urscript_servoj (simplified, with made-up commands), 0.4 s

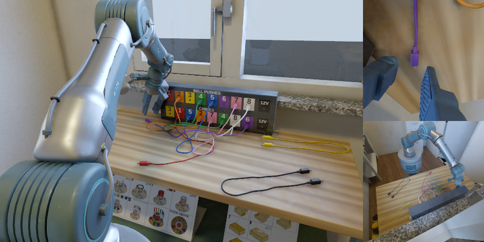R joints -33 52 66 28 51 -52, 609 484 58, -2 42 -91, -93 32 17, 34. Torso joints 67. Base. Camera -60 -317 460, 68 61 -40, 66 -75 -3
servoj([-0.5759, 0.9118, 1.1589, 0.4869, 0.8973, -0.9017])
rq_move(159)
set_torso([0.067])
set_base([0.000, 0.000, 0.0000])

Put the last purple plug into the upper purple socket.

servoj([-0.5741, 0.9244, 1.1656, 0.5006, 0.8825, -0.9222])
set_base([0.000, 0.000, 0.0001])
